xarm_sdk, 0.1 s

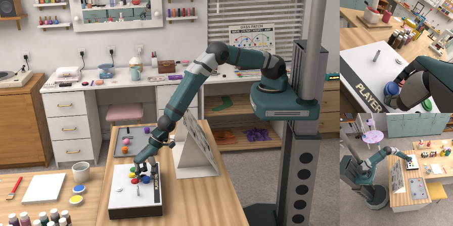R 614 426 77, -6 16 -98, 92 38 0, 17, tips 15 24 125, 15 68 125, 7 45 62. Base. Camera 365 1611 899, 11 -91 -41, -99 -9 -5
arm.set_servo_cartesian([613.5, 425.6, 77.3, 179.9, -10.1, 112.6])
arm.set_gripper_position(152)
arm.move_thumb(15.3, 24.3, 124.5)
arm.move_index(14.7, 68.3, 125.2)
arm.move_middle(6.7, 44.6, 62.5)
base.move(0.0, 0.0, 0.0)

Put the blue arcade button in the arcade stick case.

arm.set_servo_cartesian([613.5, 425.5, 74.6, 179.8, -10.0, 112.6])
arm.set_gripper_position(21)
arm.move_thumb(15.8, 28.3, 123.5)
arm.move_index(15.2, 64.9, 124.7)
arm.move_middle(6.7, 44.6, 62.4)
